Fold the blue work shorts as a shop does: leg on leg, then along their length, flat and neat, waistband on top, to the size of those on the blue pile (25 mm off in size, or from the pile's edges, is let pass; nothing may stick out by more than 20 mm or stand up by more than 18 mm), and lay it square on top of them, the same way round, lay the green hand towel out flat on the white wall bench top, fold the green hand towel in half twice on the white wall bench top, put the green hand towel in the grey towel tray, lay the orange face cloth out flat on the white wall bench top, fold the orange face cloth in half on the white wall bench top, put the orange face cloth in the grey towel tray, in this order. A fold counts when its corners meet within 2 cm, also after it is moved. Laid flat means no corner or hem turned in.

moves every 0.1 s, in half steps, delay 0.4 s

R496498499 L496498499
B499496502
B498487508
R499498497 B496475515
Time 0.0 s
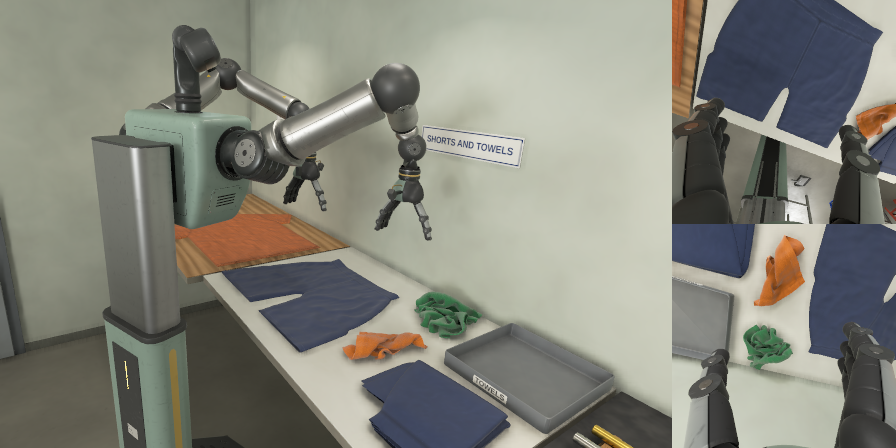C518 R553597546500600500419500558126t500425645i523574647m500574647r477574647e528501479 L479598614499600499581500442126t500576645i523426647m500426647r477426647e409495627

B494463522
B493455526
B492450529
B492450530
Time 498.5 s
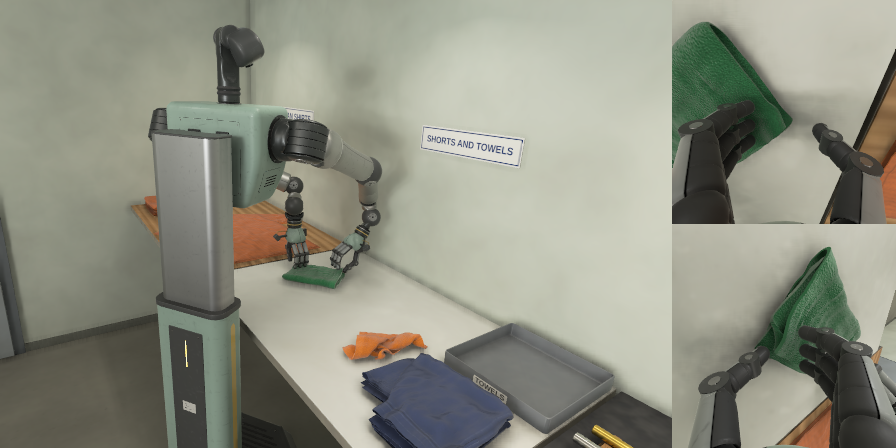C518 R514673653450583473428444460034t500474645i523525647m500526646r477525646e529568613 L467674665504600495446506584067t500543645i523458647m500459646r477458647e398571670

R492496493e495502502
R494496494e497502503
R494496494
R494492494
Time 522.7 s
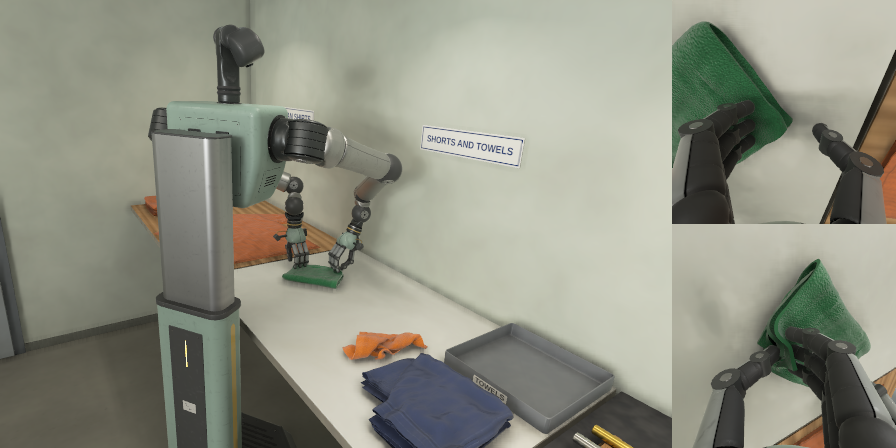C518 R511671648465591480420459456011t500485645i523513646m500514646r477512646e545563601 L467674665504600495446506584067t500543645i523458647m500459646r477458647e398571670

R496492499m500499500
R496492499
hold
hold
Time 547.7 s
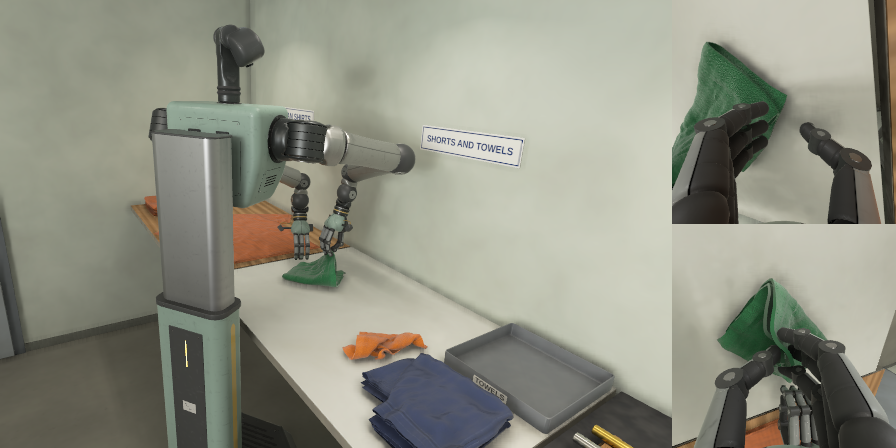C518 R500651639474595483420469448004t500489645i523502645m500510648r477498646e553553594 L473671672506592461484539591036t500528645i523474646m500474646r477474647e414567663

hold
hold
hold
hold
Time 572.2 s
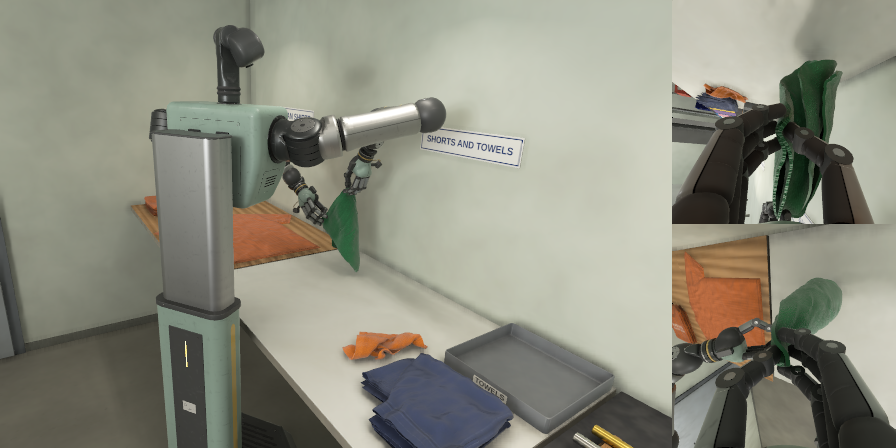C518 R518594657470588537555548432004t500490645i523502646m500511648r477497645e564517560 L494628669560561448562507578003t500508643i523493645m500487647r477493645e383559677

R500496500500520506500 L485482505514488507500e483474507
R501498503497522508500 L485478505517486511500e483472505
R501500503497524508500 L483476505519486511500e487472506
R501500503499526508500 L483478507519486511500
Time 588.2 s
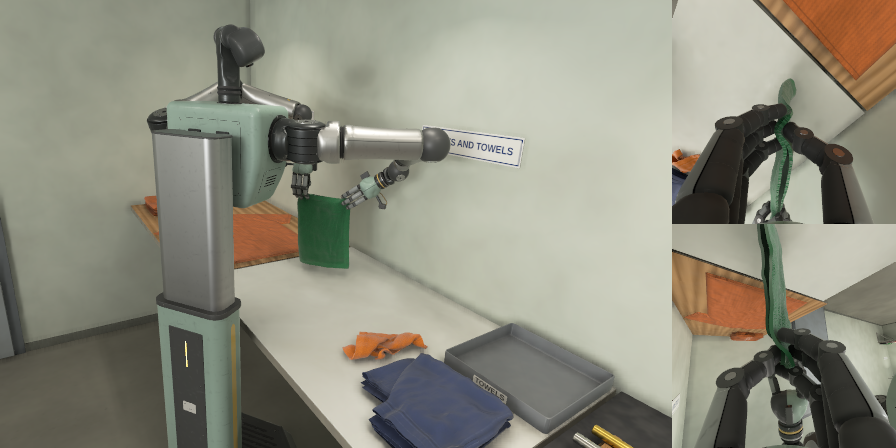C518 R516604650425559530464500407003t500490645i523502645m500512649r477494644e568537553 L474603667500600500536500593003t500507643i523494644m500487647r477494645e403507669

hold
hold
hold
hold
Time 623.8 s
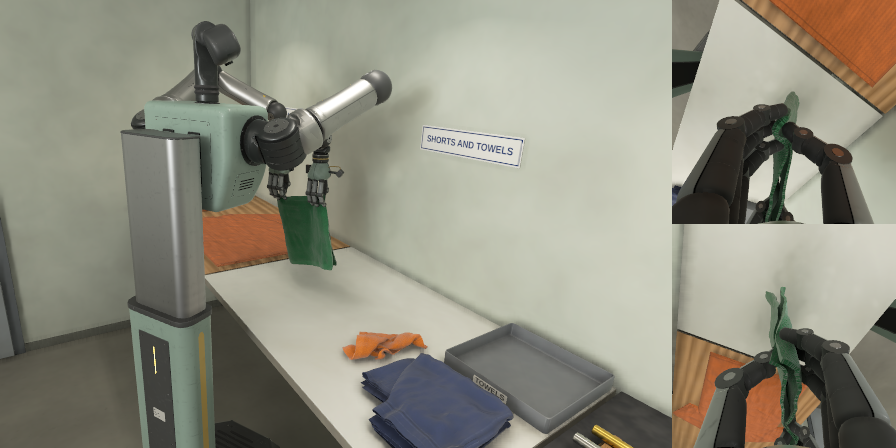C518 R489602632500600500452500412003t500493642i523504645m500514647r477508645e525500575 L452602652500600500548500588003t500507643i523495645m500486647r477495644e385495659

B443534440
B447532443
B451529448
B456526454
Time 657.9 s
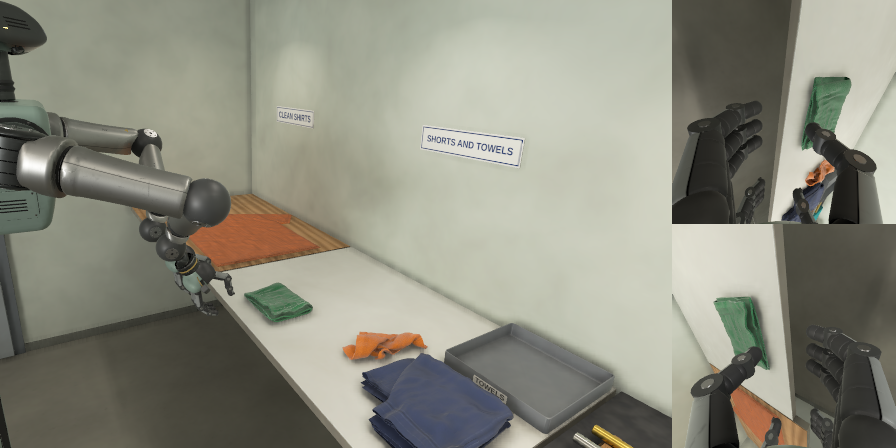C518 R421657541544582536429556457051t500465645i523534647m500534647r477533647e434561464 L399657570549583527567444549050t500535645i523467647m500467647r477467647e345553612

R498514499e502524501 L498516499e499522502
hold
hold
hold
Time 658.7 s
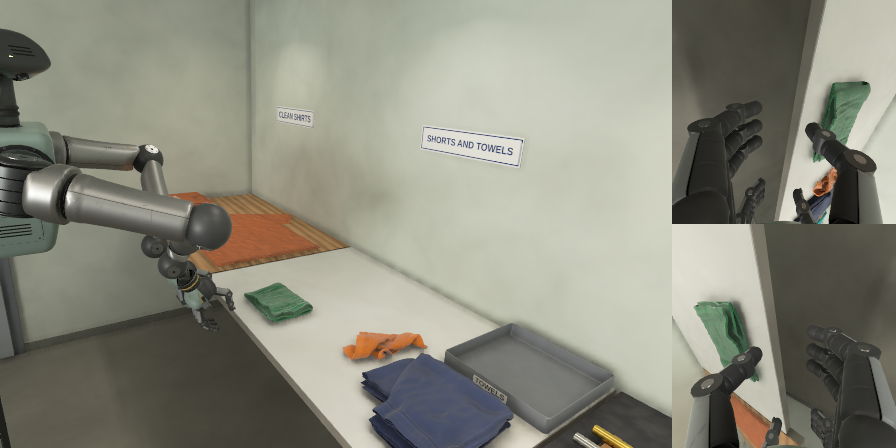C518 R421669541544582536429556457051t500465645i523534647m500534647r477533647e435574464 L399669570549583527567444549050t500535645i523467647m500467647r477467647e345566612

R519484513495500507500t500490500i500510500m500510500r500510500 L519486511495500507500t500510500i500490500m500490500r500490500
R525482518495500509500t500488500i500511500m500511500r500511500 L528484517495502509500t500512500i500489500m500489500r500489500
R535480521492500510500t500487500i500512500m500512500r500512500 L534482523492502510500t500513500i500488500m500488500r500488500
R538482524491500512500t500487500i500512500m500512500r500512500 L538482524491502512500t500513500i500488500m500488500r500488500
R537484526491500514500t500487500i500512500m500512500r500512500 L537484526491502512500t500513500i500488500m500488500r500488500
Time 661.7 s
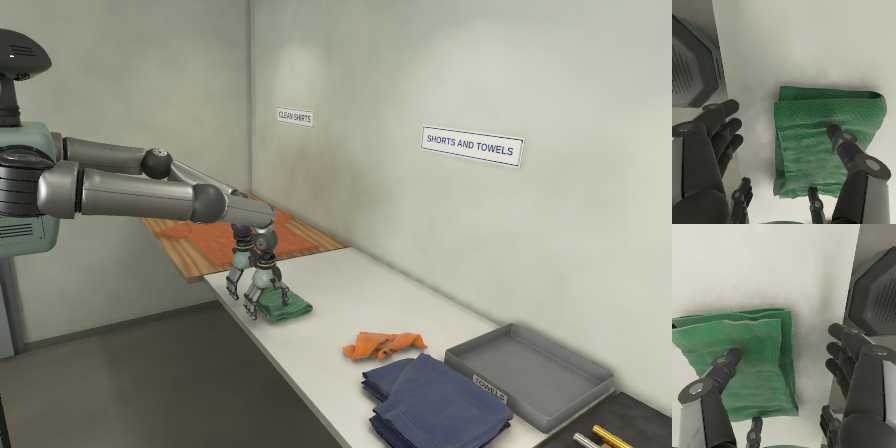C518 R454673563503600508416506446100t500440645i523558647m500558647r477558647e424571496 L433672591508600499583494555100t500560645i523442646m500443647r477443647e360567593

R497504497 L496504499
R497504497 L496504499
R497504497 L498504499
R497502497
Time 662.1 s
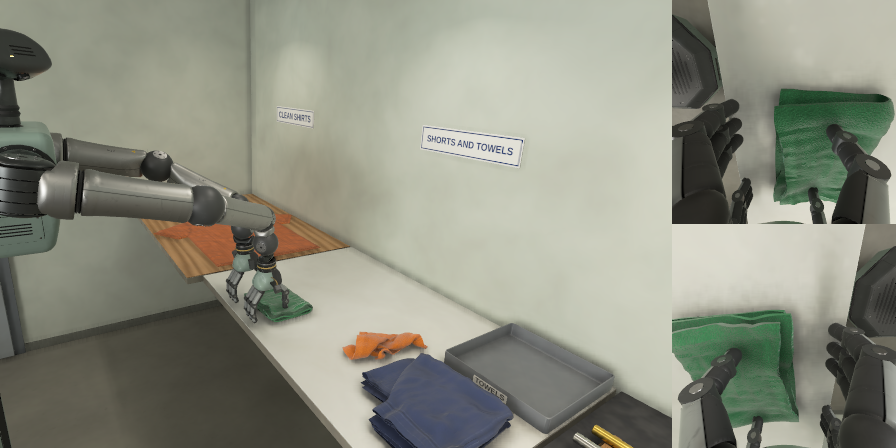C518 R454675563502600508416506446100t500440645i523558647m500558647r477558647e423572496 L433674591508600499583494555100t500560645i523442646m500443647r477443647e360568593

R499500497 L496500499
Rt500500499
hold
hold
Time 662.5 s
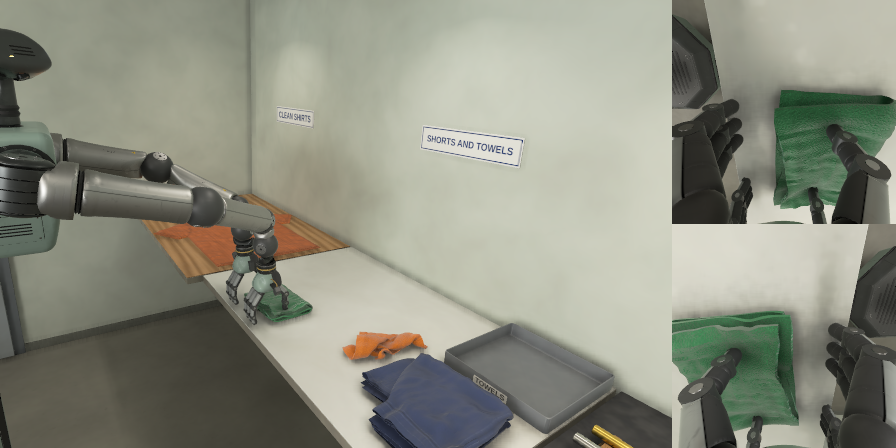C518 R454676563503600508416506446100t500440645i523558647m500558647r477558647e423573497 L433676591508600499583494555100t500560645i523442646m500443647r477443647e360569592

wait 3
R495498496 Lt500499500
hold
Rt500501501
hold
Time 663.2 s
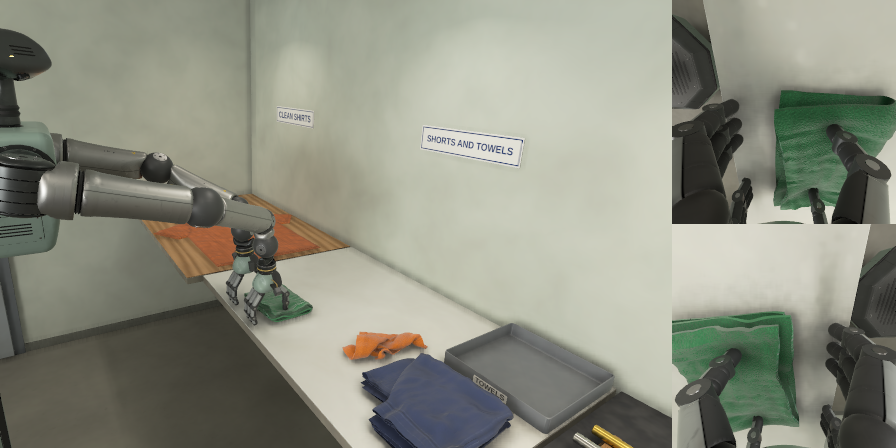C518 R454677563503600508416507446100t500440644i523558647m500558647r477558647e422573497 L433676591508600499583494555100t500560645i523442646m500443647r477443647e360569592

hold
R496498494499500502500 L494498498
R494498494 L492498497501500503500
R492498493 L491498497
R490500492 L489500494500500500500
R488500491 L488500493
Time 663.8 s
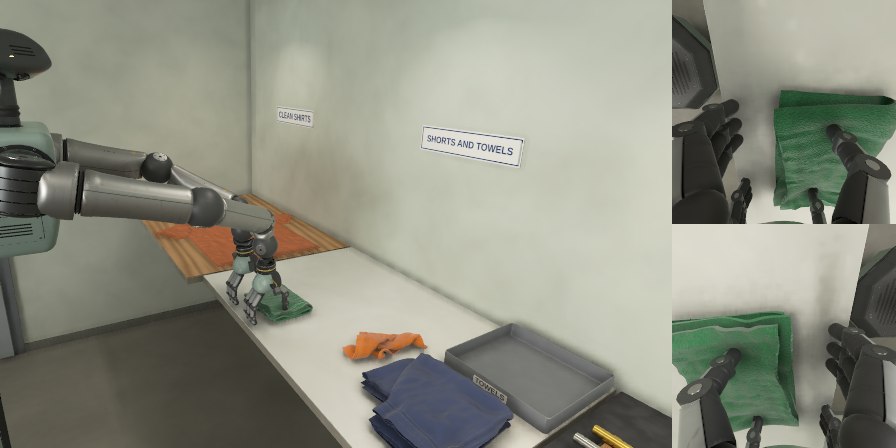C518 R454677563503600508416506446100t500440645i523558647m500558647r477558647e423573496 L433676591508600499583494555099t500559645i523442646m500443647r477443647e360569592

R484500492 L484500490
R483500489t500502501 L483500489
R481500487 L481500489
R479500486497500501500t500503500 L479498488
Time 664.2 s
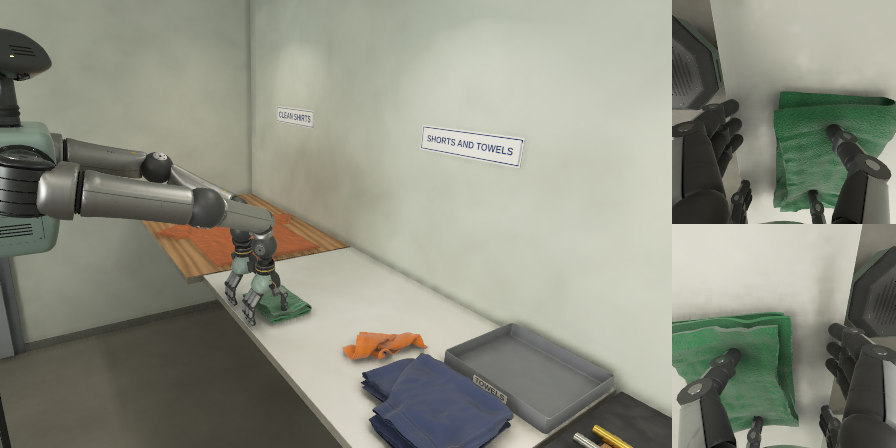C518 R453677562502600508416506446100t500440645i523558647m500558647r477558647e424573495 L432676590507600499583494555099t500559645i523442646m500443647r477443647e360569593

R480500484 L478498486
R478498484 L478498486t500501500
R478498486500500500500 L478498486t500501500e495494509
R478500486 L479500488t500500499
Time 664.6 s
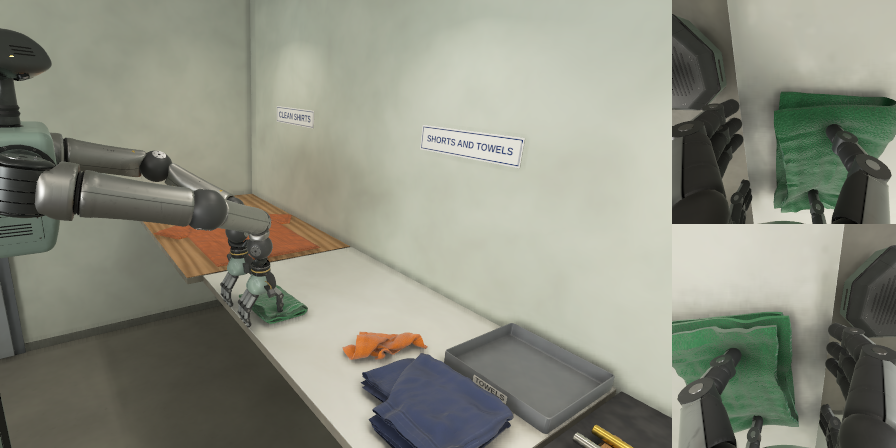C518 R449677559502600507416506446100t500440645i523558647m500558647r477558647e426573491 L428676588508600500583494555099t500560645i523442646m500443647r477443647e357568597

R478502486503500499500 L478502486501500498500t500499500
R479504486504500495500e509498482 L478504486502500494500
R478504486505500493500 L478504486505500493500
R478504486505500493500 L478504486505500491500
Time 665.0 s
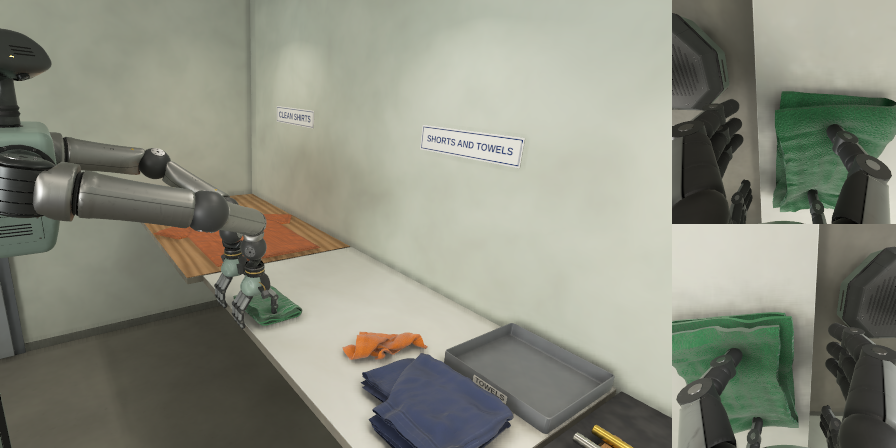C518 R445677557502600507416506446099t500441645i523558647m500558647r477558647e428573487 L424676586508600500583494555100t500561645i523442646m500443647r477443647e356567600

R478506484505500491500 L478504486505500491500
R478506484505500491500t500501501 L478504486505498491500t500498501
R478506486505500491500 L478506484505498491500
R479506488505500491500 L478506486505500491500
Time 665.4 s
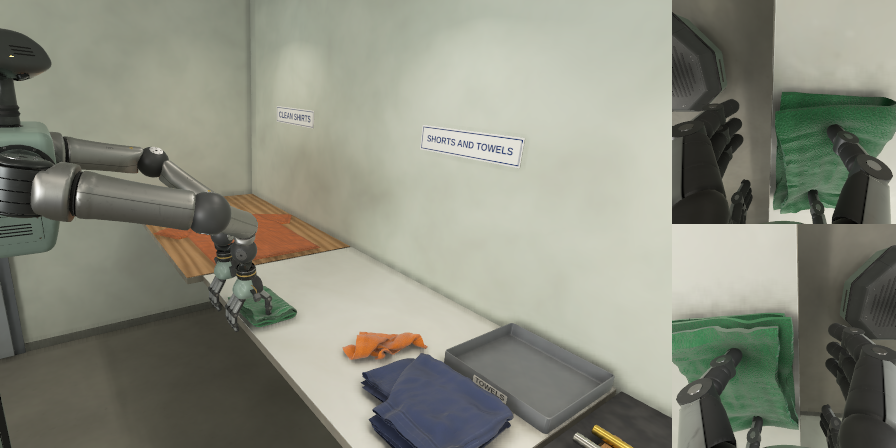C518 R440677554507599510417511446099t500441645i523558647m500558647r477558647e430572482 L420677583512599502583489555100t500561644i523442646m500443647r477443647e353567604

R479506486505500491500 L477504487507500492500
R478506486505500491500 L479504486507500492500
R478506486507500492500 L480506484505500491500
R481504487506500494500t500503500 L481504487505500491500
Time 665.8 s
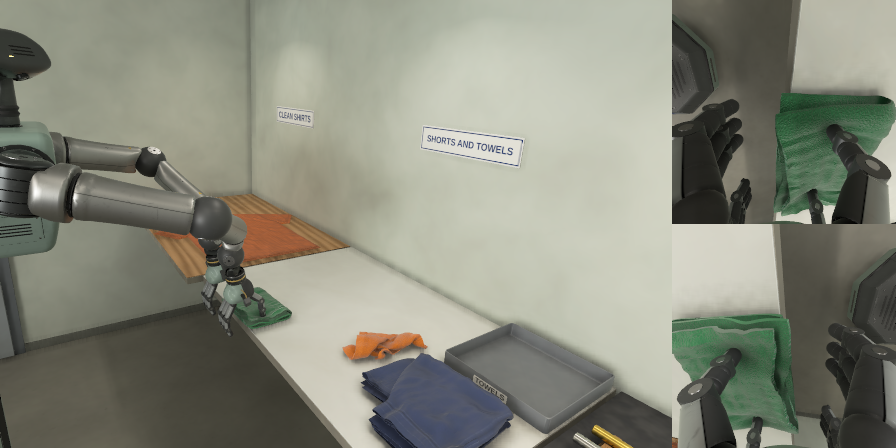C518 R436679551514598514418519447100t500440645i523558647m500558647r477558647e432573476 L416678580519598507581481555100t500560645i523442646m500443647r477443647e349567608

R481504489505502493500 L481504489505500491500t500498500
R483504489505502493500 L483504489505498493500
R486504493504500495500 L486502491502498494500
R489502494501500496500 L488502491501500496500
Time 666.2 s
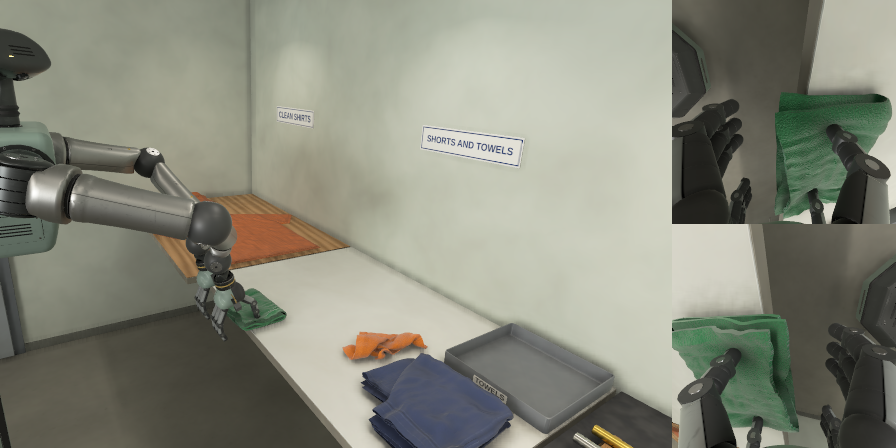C518 R432680549520596519419528448101t500439645i523558647m500558647r477558647e433575472 L412679577525596511580472554100t500560645i523442646m500443647r477443647e347568610

R489502494501500496500 L489502494503500497500
hold
R495500496 L496500499501500498500
R497500497500500500500
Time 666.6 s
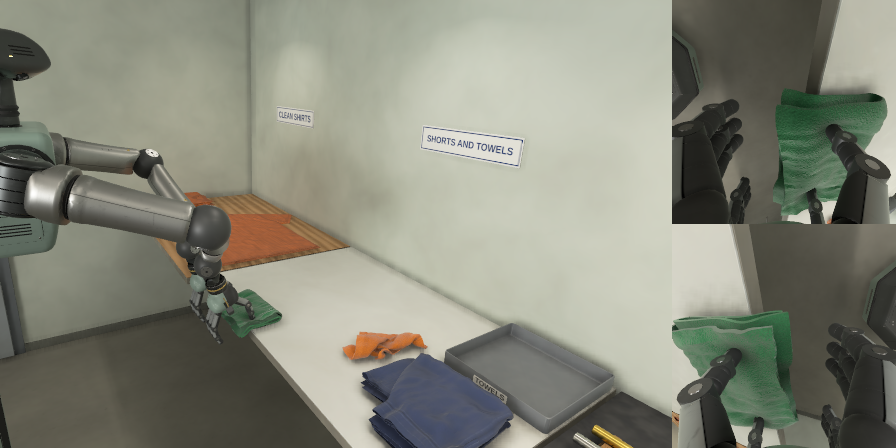C518 R429681547525594522420533450100t500440645i523558647m500558647r477558647e433576469 L409680575530594514578467553099t500559645i523442646m500443647r477443647e345570611

R498500499
Lt500499500
Lt500500499
Lt500500499
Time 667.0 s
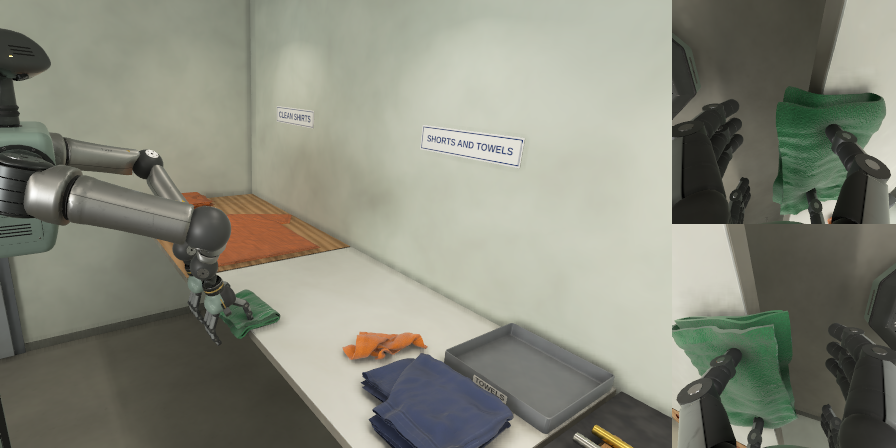C518 R428681546526594523421535450100t500440645i523558647m500558647r477558647e433577469 L408681575532593516577465553099t500559645i523442646m500443647r477443647e345570611

R498500499501500498500 Lt500501500m500499500r500499500
R501498498505500491500 L497498501505500491500
R503496499511500487500 L499496502512500483500t500501501i500499501m500498500r500498500
R503496499512500483500 L500498500514498479500i500499500e503504497
R502498501513502481500 L502498501514498479500t500501500i500499500
R502502501511500483500t500499500 L501502503514500479500
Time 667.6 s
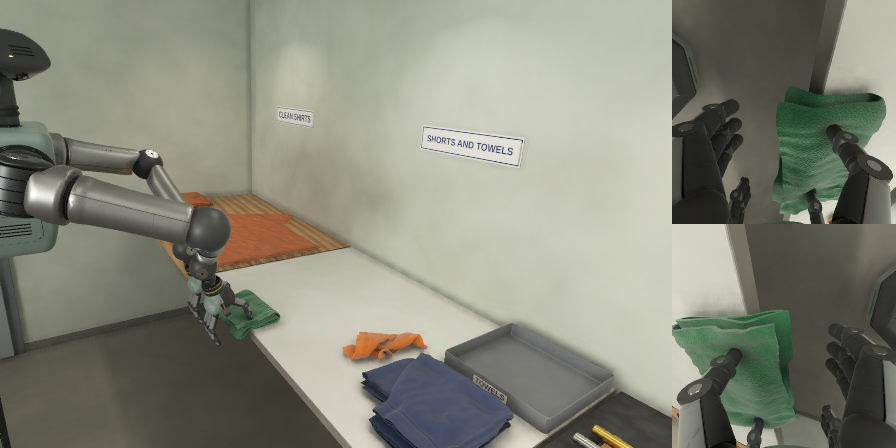C518 R428681546528593524421536450099t500441645i523558647m500558647r477558647e433577469 L408681575533593516577464553100t500560644i523442646m500442647r477442647e345570611

R501504503511500483500 L501506503511500481500
R501506503512500483500 L504508501511498481500
R503506503512500485500t500499500 L504508501511498483500t500501500i500499500
R505506504510502484500 L505510504512500483500
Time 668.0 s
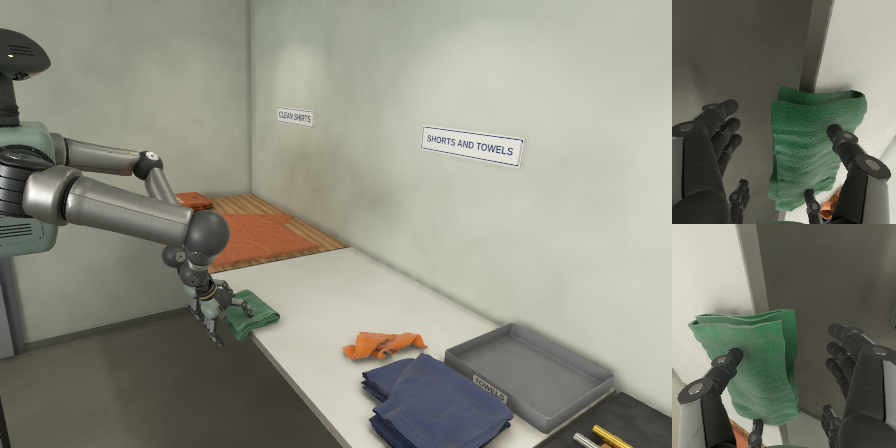C518 R429681546541585532427552455098t500442645i523558647m500558647r477558647e433579466 L409681576548584527569446548102t500561645i523441647m500441647r477441647e345572610

R505506504510502484500 L507508505510500484500
R505504504510500484500 L507508505509500486500
R509500505512500485500t500501500m500499500r500499500 L510504508510498484500
R510498508512500485500t500502500m500499500 L511502510510498484500
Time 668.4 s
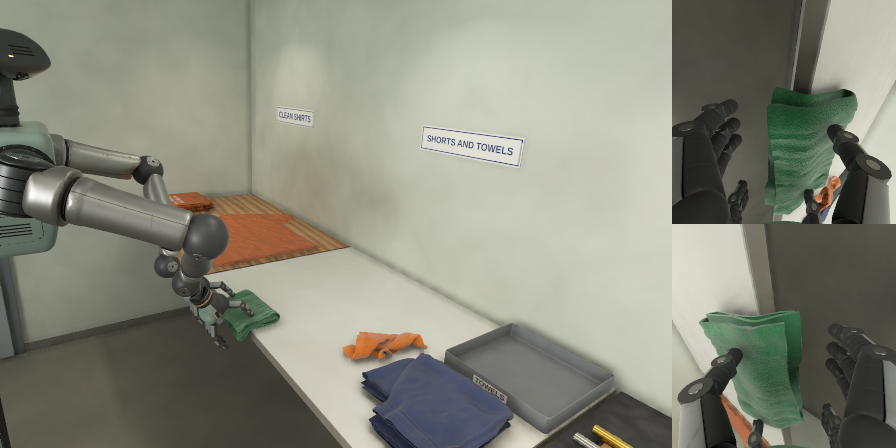C518 R431682547551577538434564460099t500441645i523558647m500558647r477558647e432581466 L410683577558574534561433543103t500561645i523440647m500441647r477441647e346575608

R512496509511500483500t500506500i500498500m500498500r500497500 L515500512510500484500t500499500i500501500
R513496511511500483500t500501500r500498500 L519498513509500486500
R514496509512502483500t500502500i500500499m500499500 L519498513509500486500
R514496509510502484500t500506500i500498500m500497500r500496500 L517500512509500486500
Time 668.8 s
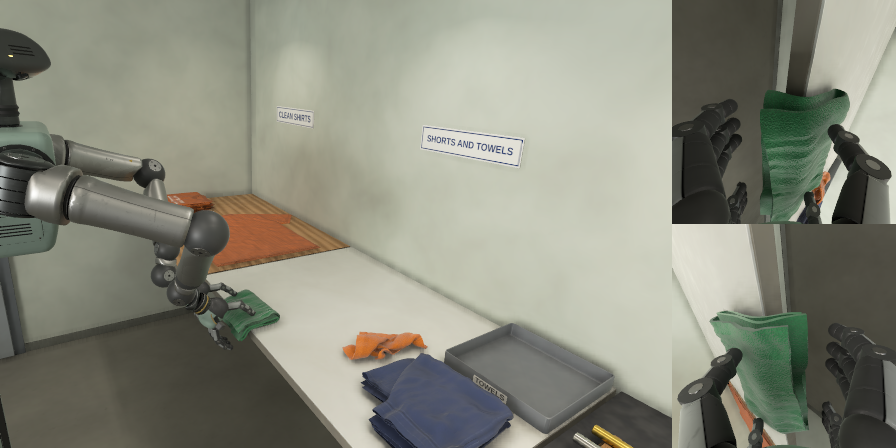C518 R433683549560567544441574466098t500441645i523558647m500557647r477558647e432579471 L413684578565565539552424539104t500562645i523440647m500441647r477441647e349577604

R512498509509500486500t500501500m500498500r500498500 L517500512509500488500t500499500i500501500r500501500
R509500510509500488500t500499500i500499500m500500499r500499500e487510525 L516498510506498489500t500497501
R508500507506500489500t500502500i500497500m500498500r500498500e491518507 L514498509505498491500t500493501i500503500m500502500r500502500
R504500501505500493500t500499500i500498500r500499500e496522494 L508500507504500495500t500500501i500501500m500499500r500499500
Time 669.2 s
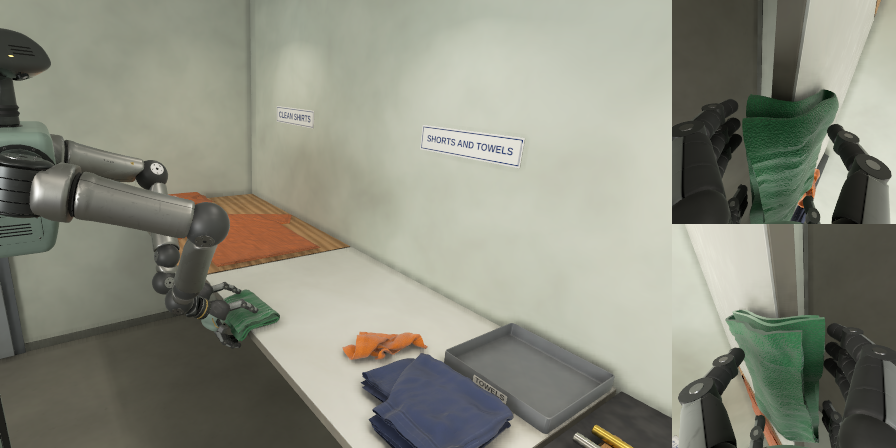C518 R436682551567557547450582472095t500444645i523557647m500556647r477556647e430577478 L417684581571556543545417534103t500561645i523441647m500441647r477441647e352577601

R502498501t500502500i500499500r500498500e499516491 L506500502503500497500t500498500i500502500m500501500r500501500
R500498500501500498500t500506500i500497500m500496500r500496500e499514491 L502498501t500502499i500499500
R499500502501500498500t500499500i500500499m500499500r500499500e497510497
R498500499t500498500i500499500r500501500e497504501 Li500499500
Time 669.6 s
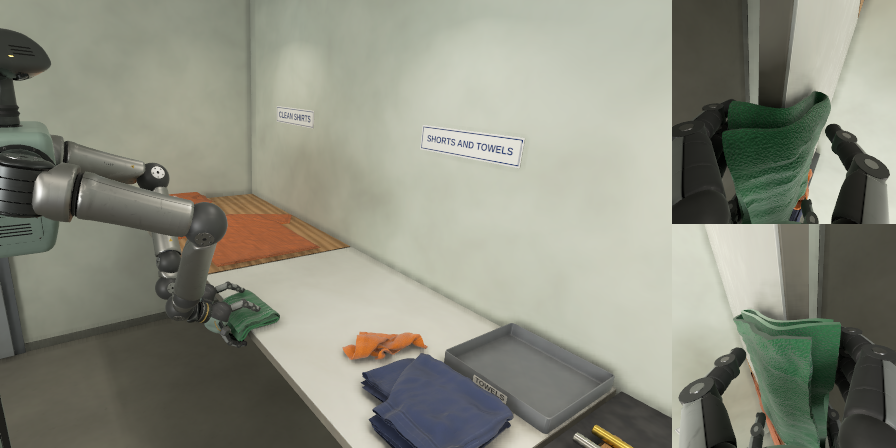C518 R439682553572548550457587477090t500446645i523554647m500554647r477553646e427580483 L421684584574548546538412530099t500558646i523443647m500441647r477442647e355578596

Rm500501500
Rm500501500
hold
hold
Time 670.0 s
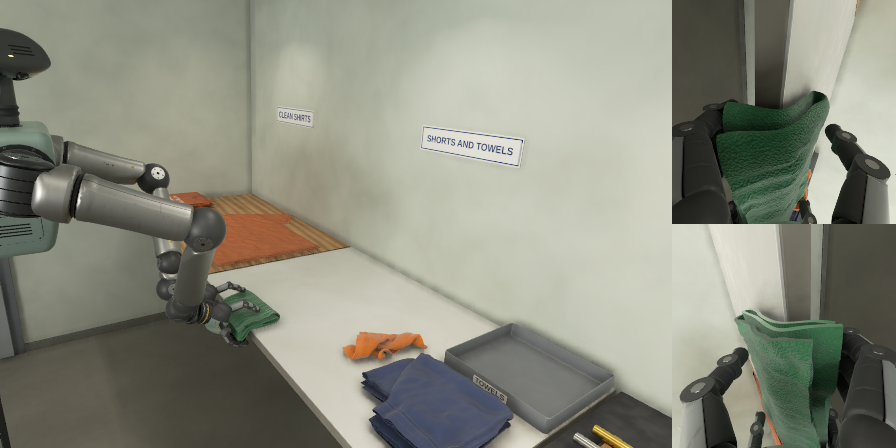C518 R439683553572547550458588478087t500447645i523553646m500552647r477552647e427581483 L421684584575547547538412529100t500559645i523442647m500442647r477442647e355579596

R500498500
R499498502
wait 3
R497494497t500501500 L497496497499500497500t500499500i500501500m500499500
R493490495i500499500m500499500r500499500 L495492496i500502500m500501500r500501500
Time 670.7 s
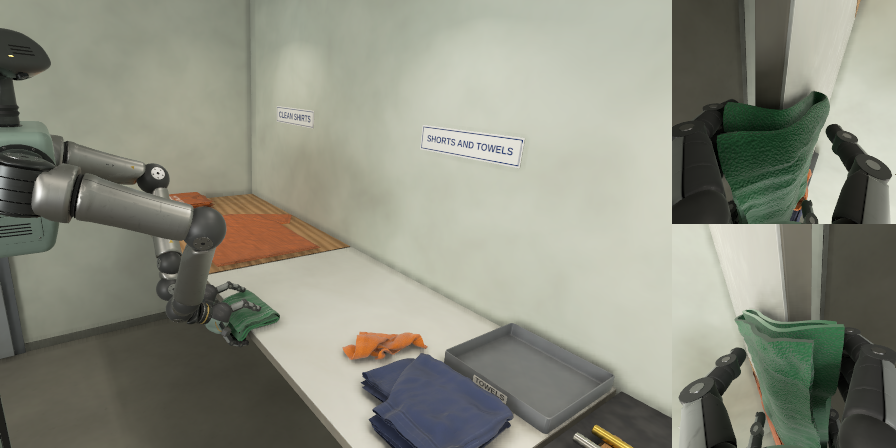C518 R439683553572547550458588478089t500445645i523553647m500552647r477553647e427581483 L421684584575547547538412529100t500559645i523442647m500442647r477442647e355579596

R493486495 L491488495t500498501i500501500m500500499r500500499
R491484495t500501500r500498500 L489484494t500495501i500502500m500502500r500502500
R491484495t500503500i500499500 L488484493t500498500i500502500m500501500r500502500
R493484495t500507500i500497500m500497500r500497500 L488484491i500501500r500501500
R495482496t500502500i500498500m500498500r500498500 L490482492t500496500i500503500m500503500r500504500
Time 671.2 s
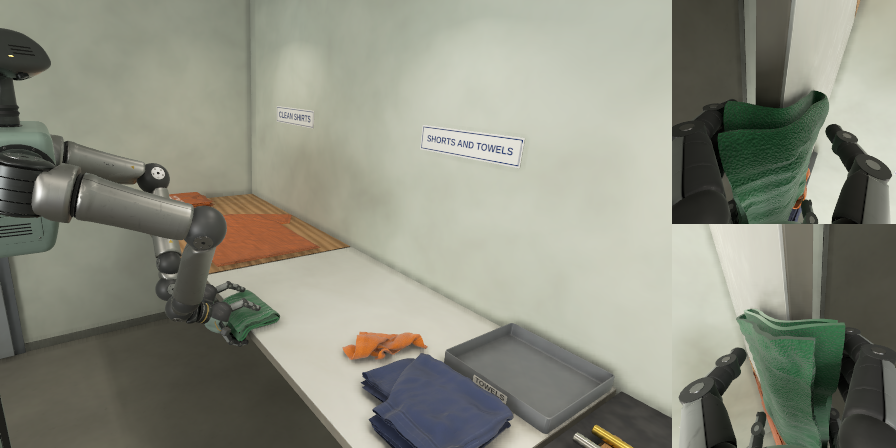C518 R439682553572547550458588478089t500446645i523553647m500552647r477553647e427581483 L421684584575547546537412530100t500559645i523443647m500442647r477442647e355578596

R495484496t500502500r500498500 L489480494500500500500t500499500i500503500r500503500
R492486497t500498500i500499500m500499500 L489482494t500497500i500505500m500504500r500505500
R494486498499500502500t500502500i500496500m500496500r500496500 L491482495499502502500i500505500m500505500r500505500
R496486499t500500499i500499500m500499500r500499500 L493482495t500498500i500505500m500505500r500505500
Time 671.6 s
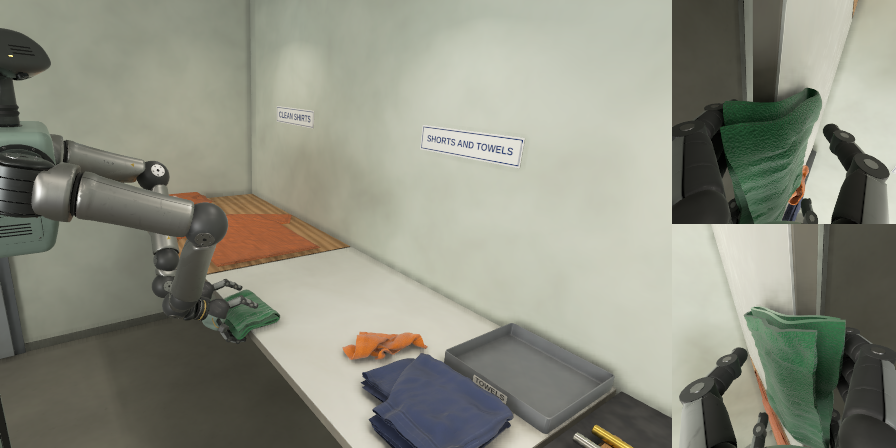C518 R437679552572547550458588478085t500448645i523551647m500551647r477551646e428578482 L419681582575547546537412530096t500556645i523444646m500443647r477444647e355577598

R496486499499500502500t500505500i500497500m500497500r500496500 L493482495499500502500t500498500i500505500m500505500r500505500
R498488499t500501500 L494484498t500497500i500504500m500505500r500504500
R500488500499500502500t500503500i500495500m500495500r500495500 L496486499497500501500t500497500i500505500m500505500r500505500
R500488500t500503500i500495500m500495500r500496500 L498486499t500496500i500504500m500505500r500504500
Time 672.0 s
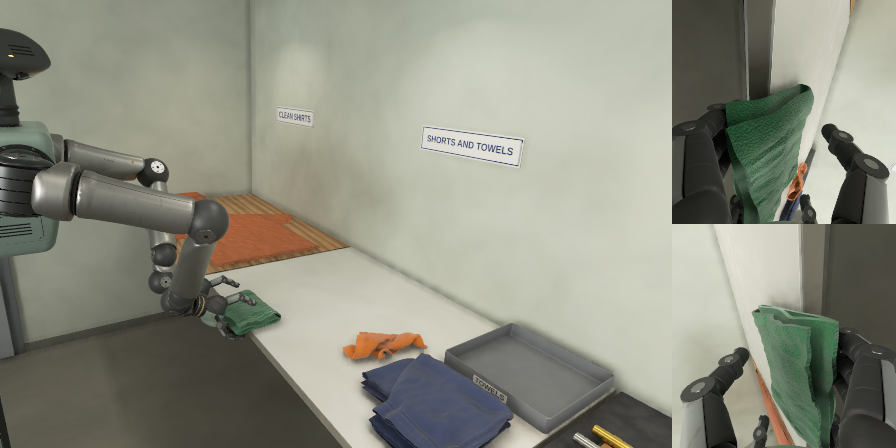C518 R436675551572548550457587478081t500450645i523549647m500548647r477548646e430576480 L417676581575548545538412530088t500554645i523449646m500448647r477450646e353574601

R502488501497500501500i500495500m500495500r500495500 L500486500499500502500t500495500i500505500m500505500r500505500
R503490503497500503500t500503500i500495500m500496500 L498488499499500504500m500505500
R502492501t500503500i500495500m500495500r500495500e506510472 L498490499t500495500i500505500m500505500r500505500
R502492501499500502500t500503500i500496500e504508478 L500492500497500501500m500505500r500504500
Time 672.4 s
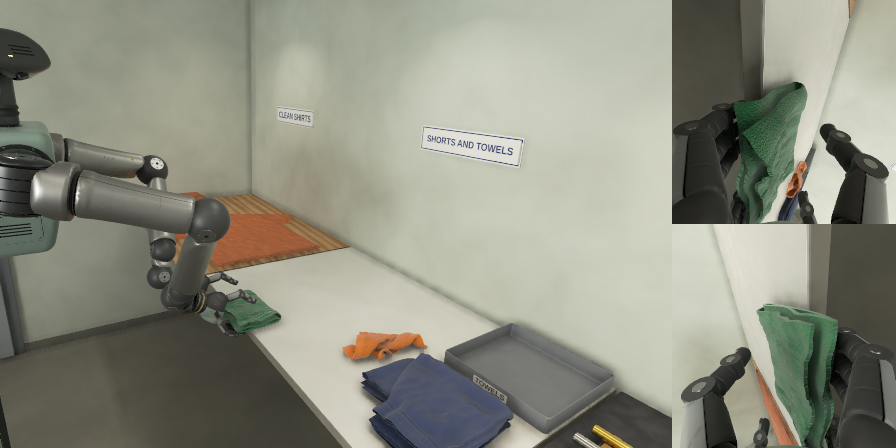C518 R436673551571549550456587477077t500452645i523547647m500546647r477545646e431575478 L416674580574549545539413531082t500552645i523454646m500453647r477454646e352573603

R503492503499500502500t500504500i500495500m500495500r500496500 L500492500497500503500t500495500i500505500m500505500r500505500
R503494503499500502500t500505500r500497500 L500494500t500496500i500504500m500504500r500504500
R501498503497498503500t500505500i500497500m500497500r500497500 L498496499499500502500t500496500i500504500m500504500r500504500
R500498500t500505500i500498500m500498500 L498496499499500502500t500495500
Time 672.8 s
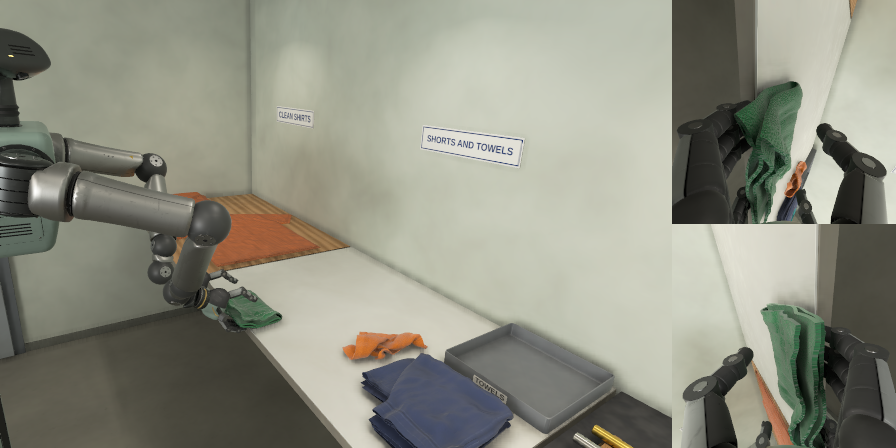C518 R437671552570551549454586476067t500455645i523540647m500540647r477540646e432576473 L416671581573551545540414532070t500547645i523459646m500459647r477459646e350572606

R498498499499500502500t500501500i500499500m500499500r500499500 L498498499t500495500
Rt500505500i500496500m500496500r500497500 L498500499t500495500
R498500499t500502500i500499500m500499500r500499500 L498500499t500497500i500502500m500502500r500502500
Rt500505500i500498500m500498500r500498500 Lt500494499i500504500m500505500r500505500
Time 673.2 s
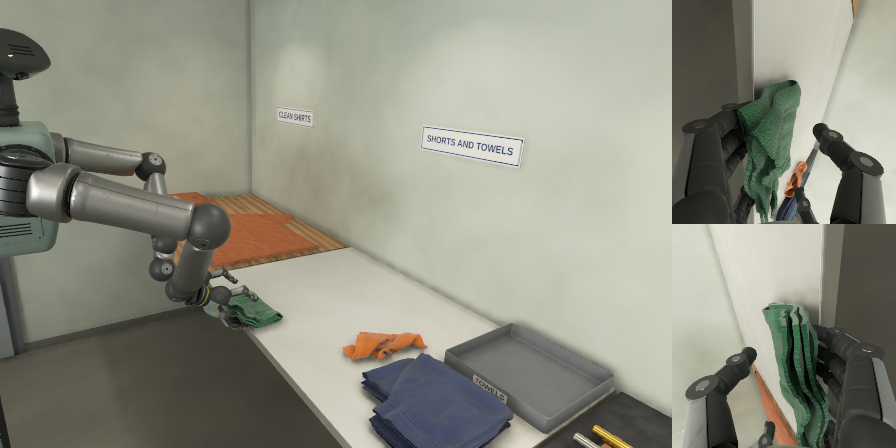C518 R438670552569554549453584474059t500460645i523536647m500536647r477537646e433577469 L417670581572553544542415533061t500543645i523464646m500464647r477463647e349572607

Rt500501500i500501500m500501500r500500501 Lt500499500i500501500m500501500r500501500
Rr500500501 Lt500499500i500499500m500499500
Rr500501500
Rr500500499 Lr500499500
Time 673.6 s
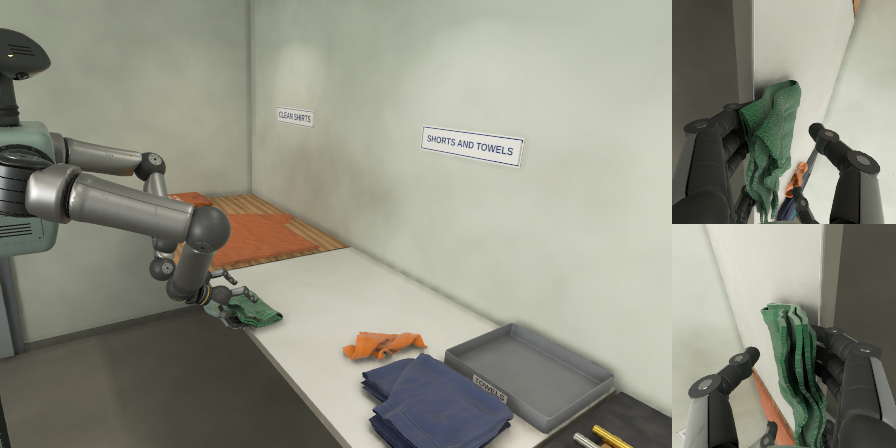C518 R438671552569554548452584474054t500463645i523534647m500534647r477535647e433577469 L417670581572554544542416533055t500538645i523465646m500465647r477465647e349572607

Rt500502500i500498500m500498500r500497499 Lt500498500i500502500m500502500r500502500
Ri500499500r500498500 Li500501500m500501500r500501500
Rt500506499i500497500m500497500r500497500 L499500497t500494500i500503500m500503500r500503500
Rt500502500m500498500 Lt500499500i500500501m500501500r500501500
Rt500504500m500498500r500498500 Lt500496500i500502500m500503500r500503500
R496500499t500501500 L496500499t500499500m500502500r500501500
R496502499t500503500i500496500m500496500r500496500 Lt500497500i500505500m500504500r500505500
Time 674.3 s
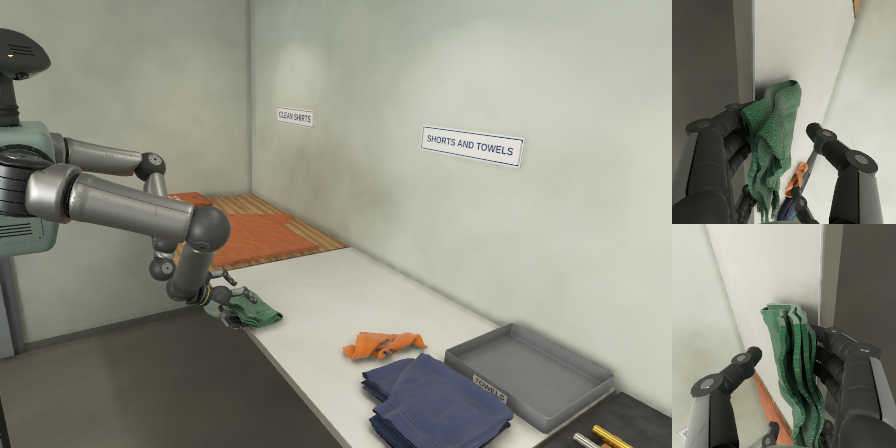C518 R438671552569554548452584474050t500466645i523534647m500533647r477533647e433577469 L417671581572554544542416533050t500535645i523466646m500467647r477467647e349572607

R496502499i500498500m500498500r500499500 L496502499i500502500m500502500r500501500
R496502499t500506499i500497499m500497499r500497499 L496502499t500494498i500503499m500503499r500503499
R495502496t500502500i500497500m500497500r500498500 L494502498t500497500i500502500m500503500r500502500
R495502496t500504500i500495500m500495500r500495500 Lt500495500i500505500m500505500r500505500
R496502499t500503500 L497502497
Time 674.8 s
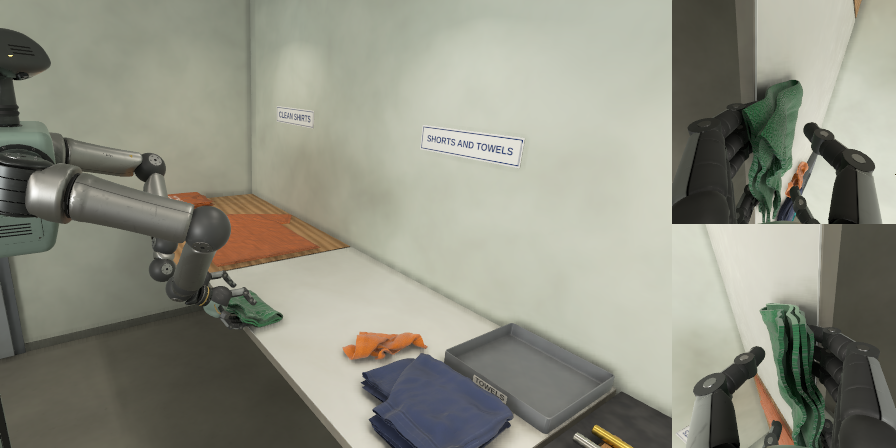C518 R438671552569554548452584474045t500469645i523532647m500531647r477531647e433577469 L416671580572554544542416533045t500532645i523468647m500469647r477469647e349572607

R496502499t500504500i500495500m500495500r500495500 L497502497t500496500i500505500m500505500r500505500
R496502499t500504500i500495500m500495500r500495500 L496502499t500496500i500505500m500505500r500505500
R496502499t500504500i500495500m500495500r500495500 Lt500496500i500505500m500505500r500505500
R496502499t500504500i500495500m500495500r500495500 L496502499t500496500i500505500m500504500r500505500
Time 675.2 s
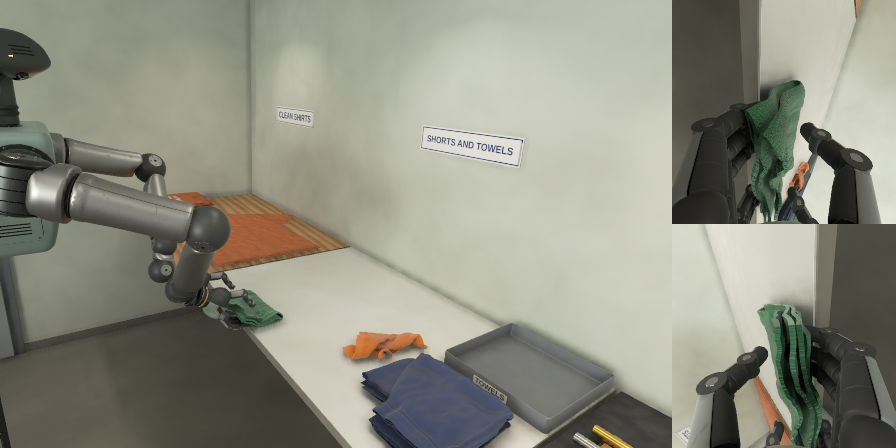C518 R437672552569554548452584474037t500472645i523528647m500527647r477528646e432577470 L416672580572554544543416533038t500528645i523472647m500473647r477472647e349572606

R497502497t500504500i500495500m500495500r500495500 Lt500499500i500501500m500501500r500501500
R497502497t500504500i500495500m500496500r500495500 L497502497t500495499i500502499m500503499r500503499
R496502499t500501500i500499500m500499500r500499500 L497502497t500498500i500503500m500503500r500503500
R496502499t500505498i500497499m500497499r500497499 L496502499t500496500i500504500m500505500r500505500
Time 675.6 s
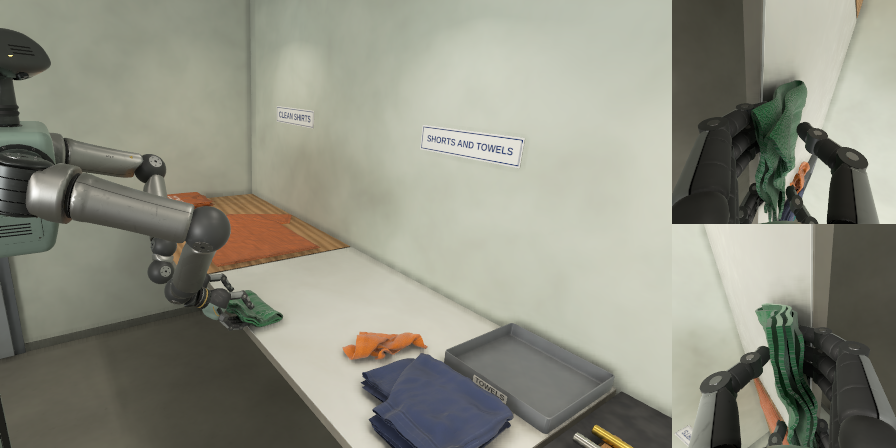C518 R437673552569554549452584474027t500476645i523522647m500522647r477523646e432578471 L416672580572554544543416533028t500524645i523478647m500478647r477478647e349573606

R496502499t500509497i500495498m500495498r500495498 L496502499
R496502499t500510496m500494498 Lt500496500i500504500m500505500r500505500
Rt500508498i500496499 L496500499t500496500i500504500m500505500r500505500
Rr500498500 L496500499t500496500i500504500r500505500
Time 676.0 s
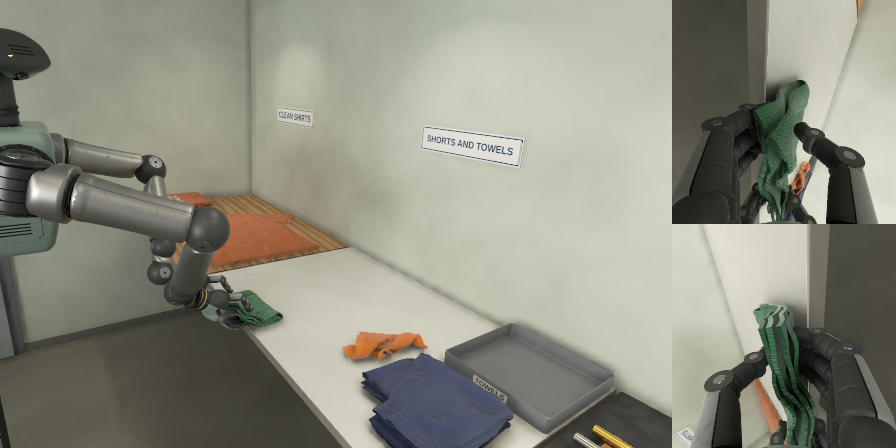C518 R437673552569554549452584474019t500480645i523517647m500517647r477518647e432578471 L415673579572554544542416533021t500520644i523481646m500482646r477481646e349574606

Ri500498500m500496499r500498500 Lt500496500i500505500m500505500r500505500
Rt500505498i500498500r500497500 Lt500495500i500505500m500506500r500505500
Ri500497499m500495499 Lt500495500i500505500r500505500
Rt500506498 Lt500494500i500505500m500507499r500506500
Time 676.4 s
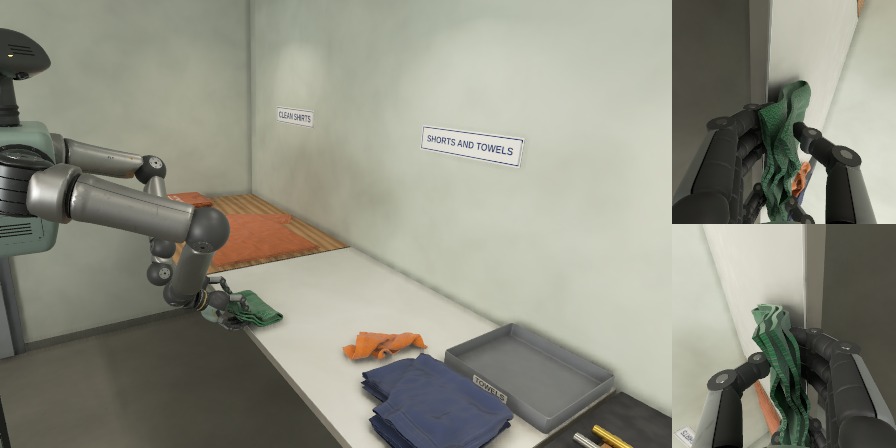C518 R436674551569554548452584474010t500486642i523513645m500514645r477514645e432578472 L415674579572554544542416533014t500517645i523485646m500486647r477486647e350574605

Lt500498499i500505500m500508499r500506500
Ri500498500m500495499 Li500506500m500504499r500507500
Li500506499m500503498r500507499
Rm500494499 Li500507499
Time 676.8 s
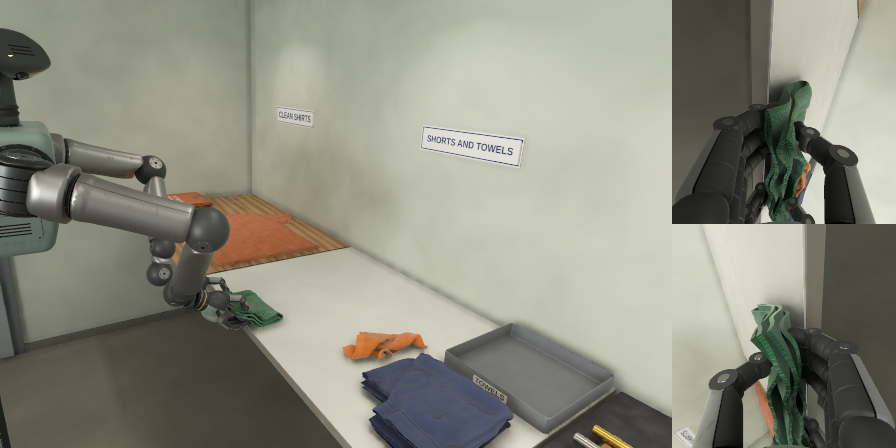C518 R436674552569554548452584474010t500487643i523512645m500514646r477513645e432578472 L415674579572554544542416533010t500516646i523490647m500488648r477491647e350574605

Rt500506498r500497500 Lt500493498i500502499m500506498r500503498
Ri500498499r500497499 Lt500489496i500503498m500508497r500505497
Ri500497499m500494498 Lt500485494i500505497m500510496r500507496
Rt500507497 Lt500485494
